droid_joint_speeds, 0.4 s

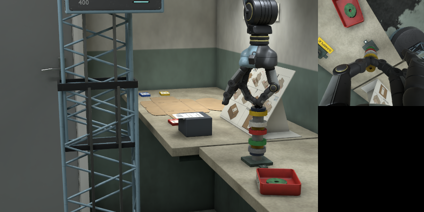R joints -68 62 -29 103 54 30 133, 508 460 215, 1 -2 -100, -62 -78 0, 0, tips 0 -12 171, 30 94 176, 0 6 172, -30 108 171. Torso joints 883. Base. Camera 1917 -149 511, -96 20 -20, 20 98 -1

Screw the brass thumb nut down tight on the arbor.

[0.00, 0.00, 0.00, 0.00, 0.00, 0.00, 0.00, 0.81, 0.000, -0.108, 0.038, 0.000, 0.065, -0.038, 0.000, 0.141, 0.064, 0.000, 0.046, -0.036, 0.000, 0.000, 0.000, 0.000]
